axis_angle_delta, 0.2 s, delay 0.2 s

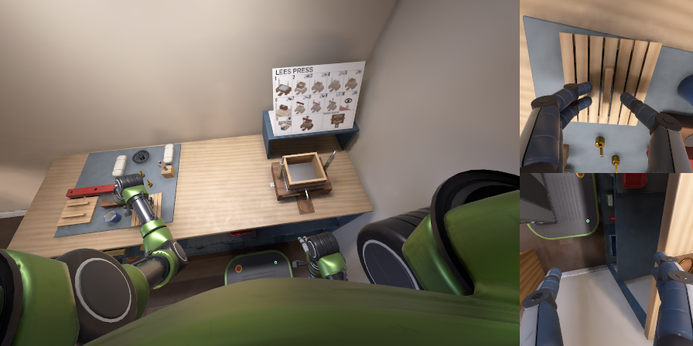R 129 -212 864, 25 0 -97, 97 0 25, 126, tips 0 -75 146, 12 74 147, -12 74 147. L 465 513 850, 0 0 -100, -8 100 0, 39, tips 0 29 145, 12 -28 147, -12 -28 147. Base. Head -9 60. Camera 97 -9 1686, 49 -7 -87, -15 -99 0

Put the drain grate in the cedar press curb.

right position: 0.0 0.0 0.0; rotation: 0.62 0.79 -0.01 0.1; thumb: 0.0 0.0 0.0; index: 0.0 0.0 0.0; middle: 0.0 0.0 0.0
left position: 0.0 0.0 -0.8; rotation: 0.80 -0.60 -0.02 0.2; gripper: 3.8; thumb: 0.0 -0.2 0.0; index: 0.0 0.2 0.0; middle: 0.0 0.2 0.0
base: 0.0 0.0 0.0
